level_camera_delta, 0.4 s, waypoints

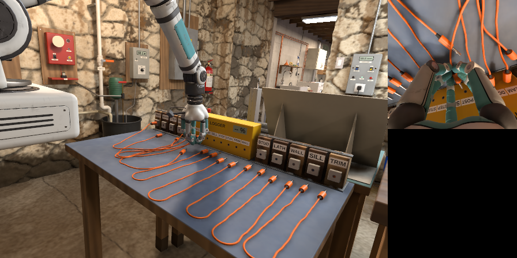R 18 267 877, 5 100 5, 51 -7 85, 17, tips 0 -15 146, 12 -3 145, 13 13 147, -13 10 147, -8 -3 143. Base. Camera 1074, 1 24 97, 100 -6 0

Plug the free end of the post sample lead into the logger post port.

R503503504500498500485t500504498i496501498m493494496r508497497l500501499 B500500500
